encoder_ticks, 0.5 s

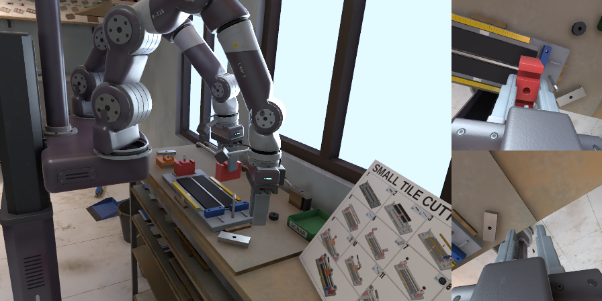R joints 46 11 37 104 0 28 -23, 290 -426 144, 0 0 -100, -39 -92 0, 28. L joints -54 35 17 82 -10 42 67, 360 -176 166, 13 2 -99, 10 -100 -1, 29. Torso joints 752. Base. Camera -117 -946 497, 49 82 -30, 86 -50 6
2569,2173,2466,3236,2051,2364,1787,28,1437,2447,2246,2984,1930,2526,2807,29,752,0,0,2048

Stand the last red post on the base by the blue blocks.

2568,2172,2466,3237,2052,2365,1788,28,1371,2550,2197,2854,1944,2595,2793,19,752,0,0,2048
